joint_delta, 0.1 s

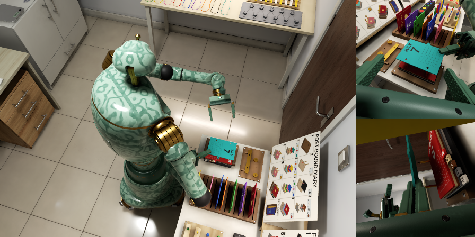R joints 9 51 -91 111 61 115 -11, 281 -257 96, 99 -13 -5, -6 -5 -100, 3. L joints 55 -3 -56 58 -106 85 -114, 433 -167 200, -38 -81 -45, -85 49 -18, 110. Torso joints 373. Base. Camera -187 -711 1521, 27 44 -86, 84 -55 -2

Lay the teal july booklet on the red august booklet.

R499498500496498501501497 B500500500
